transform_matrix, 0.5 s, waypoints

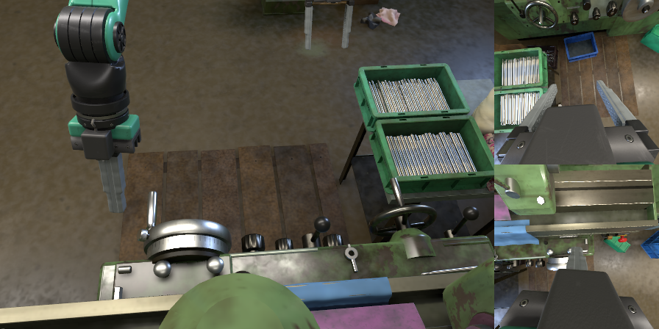R 435 -510 1113, 35 -25 -90, -58 -81 0, 0. L 211 89 984, 43 -22 -88, -46 -89 0, 80. Base. Camera 762 -500 1648, -45 30 -84, 53 85 2
right matrix: 0.732 -0.581 0.355 0.435 -0.523 -0.814 -0.254 -0.510 0.436 0.001 -0.900 1.113; gripper: 0.000
left matrix: 0.776 -0.462 0.429 0.211 -0.406 -0.887 -0.220 0.089 0.482 -0.003 -0.876 0.984; gripper: 0.080
base: 0.000 0.000 0.000

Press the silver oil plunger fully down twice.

right matrix: 0.732 -0.580 0.357 0.435 -0.522 -0.814 -0.253 -0.510 0.438 -0.002 -0.899 1.113
left matrix: 0.777 -0.461 0.429 0.211 -0.406 -0.887 -0.219 0.090 0.482 -0.004 -0.876 0.984
base: 0.001 -0.003 0.022
